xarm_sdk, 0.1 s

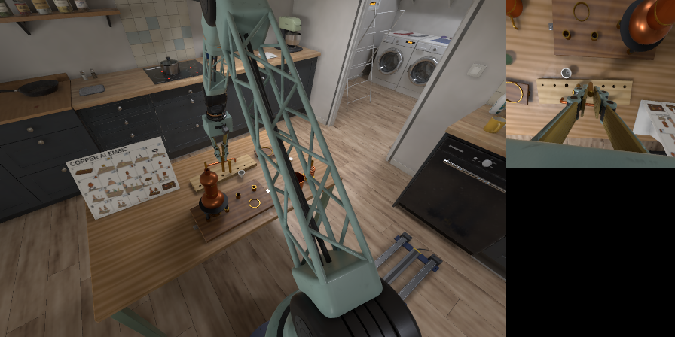R 862 -165 182, 1 0 -100, 9 100 0, 15. Base. Camera 50 165 898, 61 -40 -68, -54 -84 0
arm.set_servo_cartesian([862.0, -165.5, 182.0, -180.0, 0.5, 174.9])
arm.set_gripper_position(72)
base.move(0.0, 0.0, 0.0)

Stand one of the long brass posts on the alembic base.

arm.set_servo_cartesian([815.4, -163.9, 191.0, -180.1, -0.1, 174.9])
arm.set_gripper_position(46)
base.move(0.1, 0.1, 0.0)
